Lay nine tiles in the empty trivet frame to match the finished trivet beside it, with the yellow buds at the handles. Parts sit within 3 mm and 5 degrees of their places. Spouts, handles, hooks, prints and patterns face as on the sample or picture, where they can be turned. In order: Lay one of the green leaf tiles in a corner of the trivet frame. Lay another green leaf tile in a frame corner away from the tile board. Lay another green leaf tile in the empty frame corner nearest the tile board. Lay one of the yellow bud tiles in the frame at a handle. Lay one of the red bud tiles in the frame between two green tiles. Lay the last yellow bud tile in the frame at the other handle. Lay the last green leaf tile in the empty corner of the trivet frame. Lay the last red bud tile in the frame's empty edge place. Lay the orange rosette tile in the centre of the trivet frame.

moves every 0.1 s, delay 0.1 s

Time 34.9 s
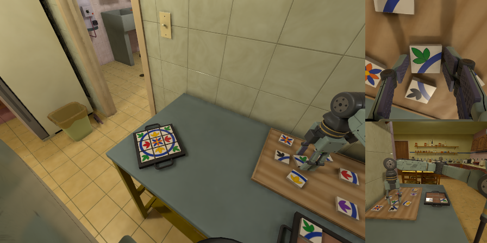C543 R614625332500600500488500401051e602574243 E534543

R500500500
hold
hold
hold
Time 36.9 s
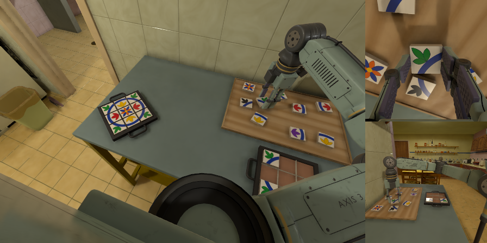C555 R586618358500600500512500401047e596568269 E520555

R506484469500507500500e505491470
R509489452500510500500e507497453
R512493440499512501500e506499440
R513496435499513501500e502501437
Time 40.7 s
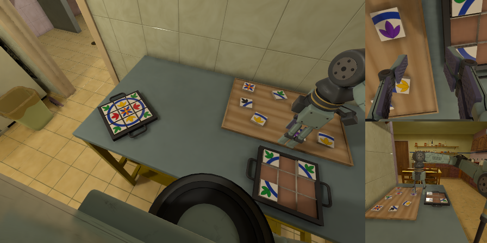C555 R586610317500600499448499414058e595557227 E520555

R478507549500508500500e503494552
R484507535501506500500
R491506521501504500500
R497504508
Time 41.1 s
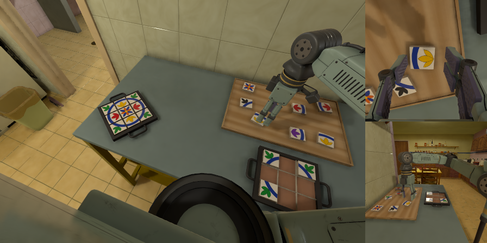C555 R577612336500600499439499421058e597555248 E520555

R499501502
hold
hold
R500509500
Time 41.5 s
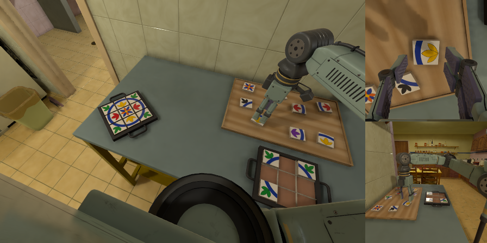C555 R576613338500600499438499422058e597556251 E520555

R500517500
R500520500
R500515500501500499479
R500509500
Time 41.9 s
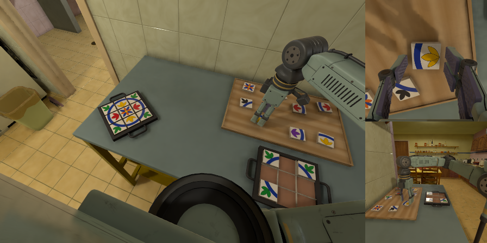C555 R576617338500600499438499422058e597559251 E520555

R500504499
hold
hold
hold
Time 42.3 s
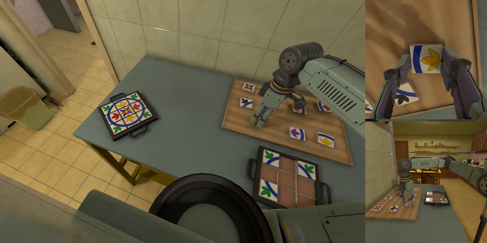C555 R576621338500600500438501422048e597560250 E520555

hold
hold
R500494500e499495500
R501487500e498490499
R502482495500503500500
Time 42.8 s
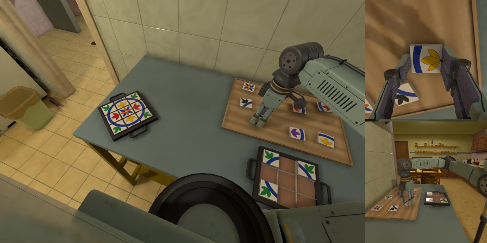C555 R576620338500600500438500422047e597559250 E520555

R504482488500507501500
R508485472500516501500
R512488457500525500500e495490454
R515493447500531500500e491490443
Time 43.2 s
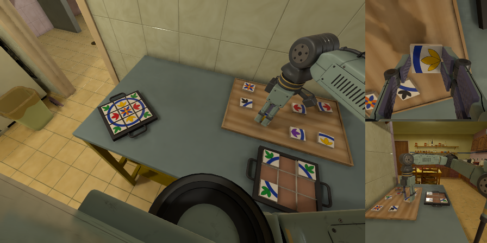C555 R578613333500600500429500429047e597555244 E520555

R516496443499534500500e487491441
R517499442499535501500e482493440
R517500441499535501500e478495441
R517501443499533501500e475497445
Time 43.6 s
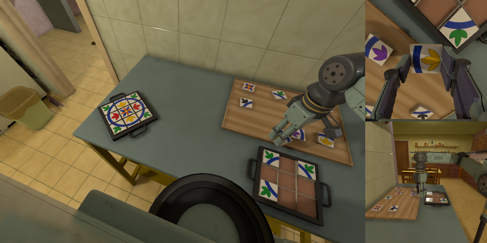C555 R584611310500600501405501469047e591552219 E520555

R517503442499534500500e470496444
R516506444499533500500e468497450
R515507449499530500500
R511507464499521500500
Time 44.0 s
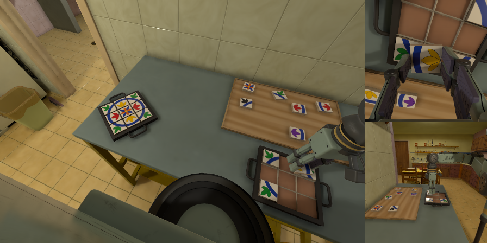C555 R591612287500600501401500516047e579551197 E520555

R506507479500512500500
R502505492500505500500
hold
hold
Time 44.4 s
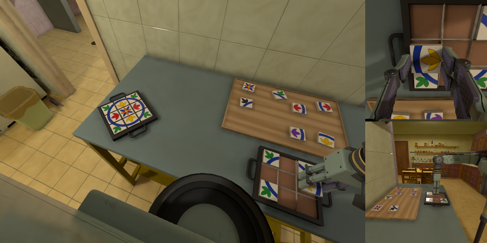C555 R594615276500600501407500537047e573552188 E520555

hold
R500504500
R500509500
R500511501500499500500
